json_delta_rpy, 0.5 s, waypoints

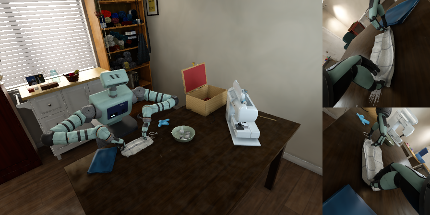R 431 -151 28, 0 0 -100, 55 84 0, 0, tips 14 39 104, 16 50 105, 5 42 105. L 434 58 21, 0 0 -100, -67 74 0, 25, tips 13 -21 104, 18 -58 105, 4 -58 105. Base. Camera 1388 -509 845, -70 54 -47, 65 76 -8

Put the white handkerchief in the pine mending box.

{"right": {"thumb": {"thumb_x": 1.4, "thumb_y": 23.6, "thumb_z": -12.0}, "index": {"index_x": 0.1, "index_y": -14.4, "index_z": -5.6}, "middle": {"middle_x": -0.8, "middle_y": -7.4, "middle_z": -4.2}}, "left": {"position": {"x": 5.3, "y": -0.1, "z": 31.0}, "rotation": {"roll": 0.0, "pitch": 0.1, "yaw": -2.6}, "thumb": {"thumb_x": 0.0, "thumb_y": -0.1, "thumb_z": 0.0}, "index": {"index_x": -0.3, "index_y": -0.2, "index_z": -0.2}, "middle": {"middle_x": 0.0, "middle_y": -0.1, "middle_z": 0.0}}, "base": {"forward": 0.0, "left": -0.1, "turn_left": 0.0}}
